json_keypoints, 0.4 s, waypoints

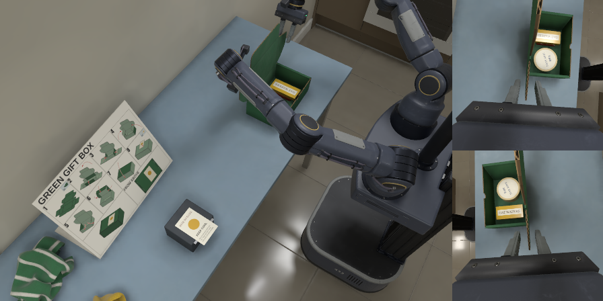R 627 -158 185, -2 42 -91, 100 0 -2, 30. L 629 147 187, -2 -42 -91, -100 0 2, 30. Base. Camera 181 983 1284, 28 -45 -85, -85 -53 0
{"right": {"points": [628.6, -208.9, 294.2, 601.6, -158.1, 185.9, 652.0, -158.4, 184.9]}, "left": {"points": [631.4, 197.9, 295.7, 603.9, 147.3, 187.5, 654.1, 147.2, 186.5]}, "base": [0.0, 0.0, 0.000]}

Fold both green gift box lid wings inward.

{"right": {"points": [628.3, -208.9, 294.4, 605.3, -158.1, 186.1, 647.7, -158.3, 185.2]}, "left": {"points": [631.9, 197.3, 295.9, 608.5, 146.7, 187.5, 650.7, 146.6, 186.7]}, "base": [-0.2, 0.0, 0.000]}
